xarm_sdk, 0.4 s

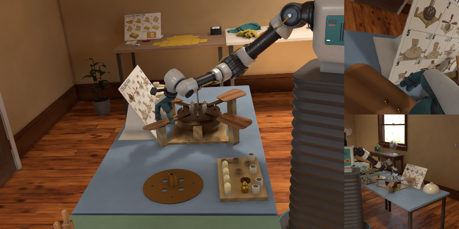R 353 -644 879, 3 11 -99, -28 -95 -12, 92, tips 14 -7 124, 24 100 125, 6 100 125, -10 42 60, -22 40 54. Base. Camera 1511 335 1524, -72 -58 -38, -60 80 -9
arm.set_servo_cartesian([353.4, -643.6, 878.7, -173.4, 0.2, -16.3])
arm.set_gripper_position(818)
arm.move_thumb(14.3, -7.2, 124.5)
arm.move_index(23.6, 100.2, 125.4)
arm.move_middle(6.5, 100.2, 125.0)
arm.move_ring(-10.0, 41.7, 59.7)
arm.move_little(-21.9, 40.1, 54.4)
base.move(0.0, 0.0, 0.0)

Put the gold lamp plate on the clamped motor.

arm.set_servo_cartesian([370.1, -629.4, 914.7, -173.2, -1.3, -13.3])
arm.set_gripper_position(815)
arm.move_thumb(14.4, -7.1, 124.5)
arm.move_index(23.6, 100.7, 125.4)
arm.move_middle(6.4, 100.3, 125.0)
arm.move_ring(-10.0, 41.0, 64.6)
arm.move_little(-21.9, 40.1, 57.4)
base.move(0.1, 0.1, 0.0)
